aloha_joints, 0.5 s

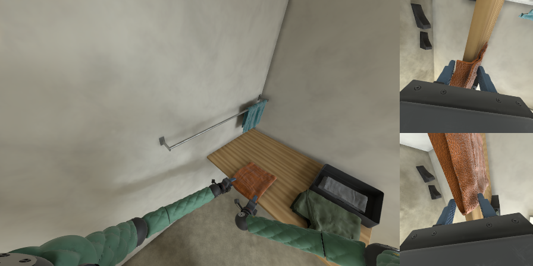R joints 33 41 -90 96 -30 -90 35, 642 -288 778, 80 -49 -33, 25 -23 94, 52. L joints 22 13 -57 74 13 -6 106, 765 -153 775, 65 -68 -34, 25 -23 94, 52. Torso joints 933. Base. Head 9 37. Camera 148 9 1706, 78 12 -61, 15 -99 0
[0.390, 0.229, -1.003, 1.284, 0.219, -0.113, 1.844, 0.47, 0.568, 0.721, -1.579, 1.683, -0.530, -1.574, 0.606, 0.47, 0.933, 0.000, 0.000, 0.000, 0.150, 0.650]

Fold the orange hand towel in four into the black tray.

[0.382, 0.256, -0.990, 1.370, 0.225, -0.178, 1.843, 0.25, 0.584, 0.744, -1.582, 1.751, -0.514, -1.606, 0.579, 0.23, 0.932, 0.000, 0.000, 0.000, 0.150, 0.650]
